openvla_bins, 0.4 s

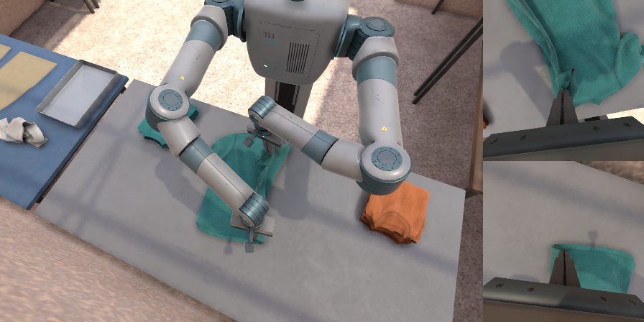R 42 258 876, 6 51 86, -97 -19 18, 2. L 109 -40 957, 18 40 90, -83 -44 36, 3. Base. Camera 979, -6 -40 -91

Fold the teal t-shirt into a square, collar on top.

137 129 121 127 127 134 0 151 136 109 127 113 115 0 128 128 128
